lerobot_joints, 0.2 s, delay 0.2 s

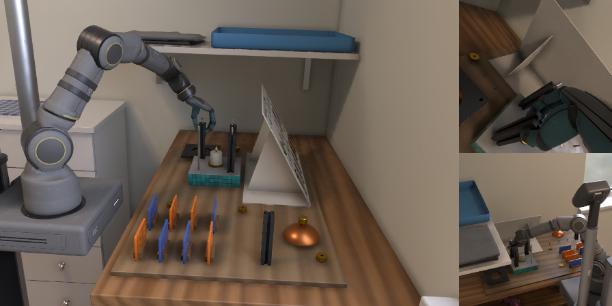R joints -35 28 33 89 -56 61 86, 380 392 956, -1 -3 -100, 100 4 -1, 16, tips 13 24 104, 20 52 105, 6 52 106. Torso joints 494. Base. Camera 544 -898 1344, -5 94 -34, 100 7 3
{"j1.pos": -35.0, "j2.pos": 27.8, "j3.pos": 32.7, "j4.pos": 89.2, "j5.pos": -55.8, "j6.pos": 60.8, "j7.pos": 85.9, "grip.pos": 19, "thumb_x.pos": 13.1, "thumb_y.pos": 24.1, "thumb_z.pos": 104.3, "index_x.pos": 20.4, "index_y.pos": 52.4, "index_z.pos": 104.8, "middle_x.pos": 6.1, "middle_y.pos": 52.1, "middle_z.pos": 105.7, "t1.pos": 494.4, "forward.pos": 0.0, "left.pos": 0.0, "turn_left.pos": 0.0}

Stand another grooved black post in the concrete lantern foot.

{"j1.pos": -35.1, "j2.pos": 28.2, "j3.pos": 32.6, "j4.pos": 89.3, "j5.pos": -56.0, "j6.pos": 60.6, "j7.pos": 86.2, "grip.pos": 1, "thumb_x.pos": 14.7, "thumb_y.pos": 41.1, "thumb_z.pos": 98.3, "index_x.pos": 18.9, "index_y.pos": 45.1, "index_z.pos": 102.4, "middle_x.pos": 5.3, "middle_y.pos": 43.1, "middle_z.pos": 101.2, "t1.pos": 494.4, "forward.pos": 0.0, "left.pos": 0.0, "turn_left.pos": 0.0}
